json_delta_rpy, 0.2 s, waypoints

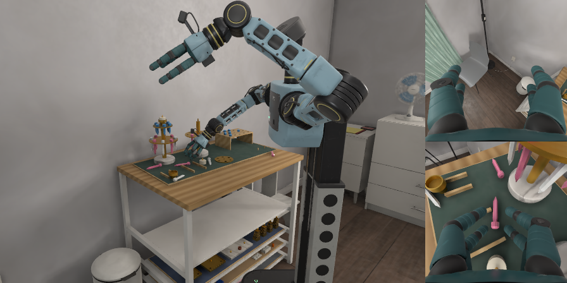R 501 -378 71, 68 19 -71, 28 -96 1, 29, tips 18 -23 131, 19 23 131, -19 22 131, -19 -23 131. L 484 428 567, 84 0 -54, 0 -100 0, 112, tips 19 66 131, 19 -66 131, -19 -66 131, -19 66 131. Base. Camera 357 1202 606, 1 -96 -28, -100 -1 0

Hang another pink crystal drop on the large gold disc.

{"right": {"position": {"x": -0.9, "y": 0.4, "z": -1.6}, "rotation": {"roll": 0.4, "pitch": -0.1, "yaw": 0.0}, "thumb": {"thumb_x": 0.0, "thumb_y": -0.3, "thumb_z": 0.5}, "index": {"index_x": 0.0, "index_y": -0.5, "index_z": 0.4}, "middle": {"middle_x": 0.0, "middle_y": 0.4, "middle_z": 0.4}, "ring": {"ring_x": 0.0, "ring_y": -0.3, "ring_z": 0.1}}, "left": {"position": {"x": -0.1, "y": 0.3, "z": 0.0}, "rotation": {"roll": 0.1, "pitch": 0.0, "yaw": 0.0}}, "base": {"forward": 0.1, "left": 0.1, "turn_left": 0.0}}
